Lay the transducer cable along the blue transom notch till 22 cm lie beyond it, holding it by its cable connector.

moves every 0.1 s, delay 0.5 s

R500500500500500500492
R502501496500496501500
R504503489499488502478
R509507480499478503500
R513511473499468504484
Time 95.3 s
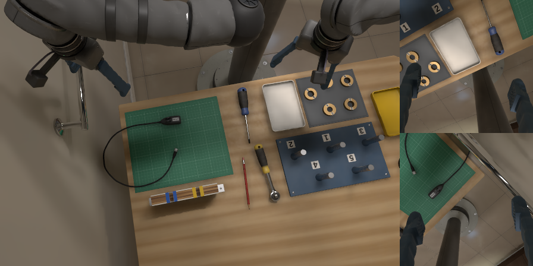C576 R440654323500600500411500545124e519613334 L565663330500600500411500545124e647592345

R516517467500460505500
R519522465501455505484
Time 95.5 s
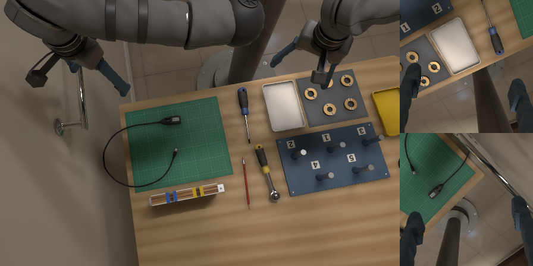C576 R440654323500600500411500545124e519613334 L565663330500600500411500545124e647592345

R521528465502452505500
R522533466502451504483
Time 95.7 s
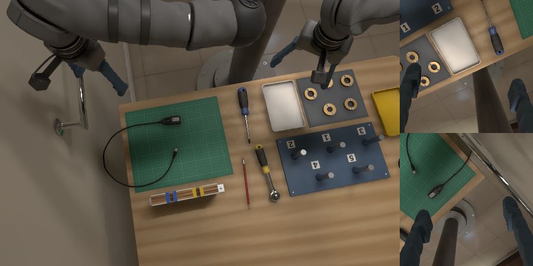C576 R441654321499600499408499539102e520614334 L565663330500600500411500545124e647592345

R523537468503451503500e521515505
R523541470503451503483e517528503
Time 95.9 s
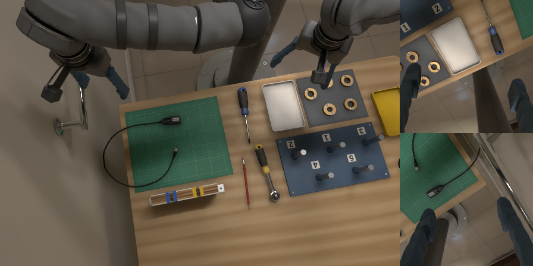C576 R443656316497600499402497522086e522615334 L565663330500600500411500545124e647592345

R524542473503450502500e512547501
R523544476504450501500e507562501
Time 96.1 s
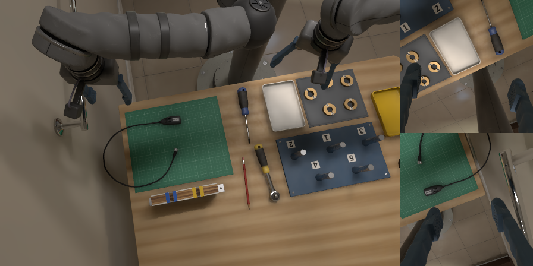C576 R446660311494600498400494496071e526617335 L565663330500600500411500545124e647592345

R519536481503460500500e501561502
R512523488502475500500e495551502
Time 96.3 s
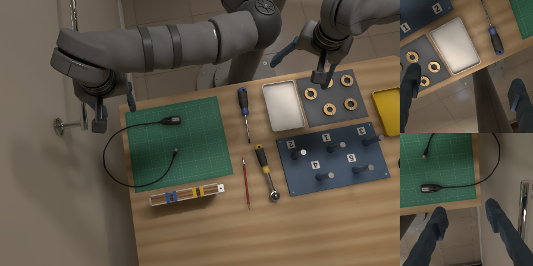C576 R450665305493600498405493469054e529619335 L565663330500600500411500545124e647592345

R506511495e490542502
Re487537501
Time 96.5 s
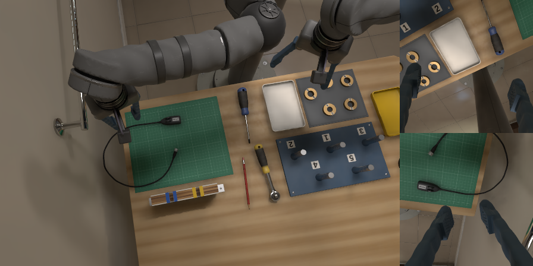C576 R453672300492600498417492445038e532622336 L565663330500600500411500545124e647592345

Re485533501
R503507497500492499492e488530503
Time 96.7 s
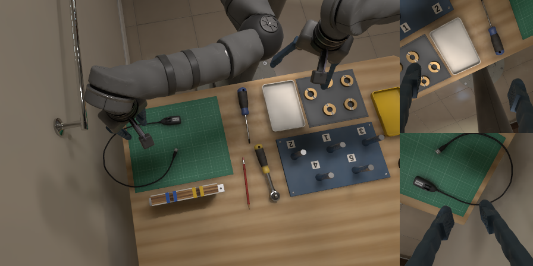C576 R457678297492600498435493424038e533632336 L565663330500600500411500545124e647592345

R509520492501478499500
R516533488502464499500
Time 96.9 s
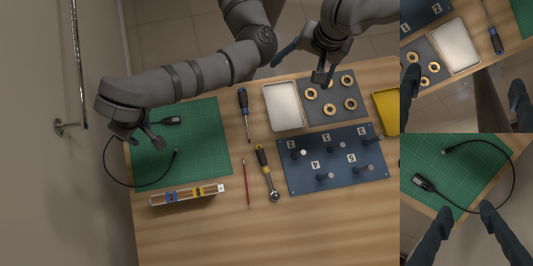C576 R459682295492600498446494416038e533641336 L565663330500600500411500545124e647592345

R520540486503456499500e504530510
R521543487503452499500e502534512
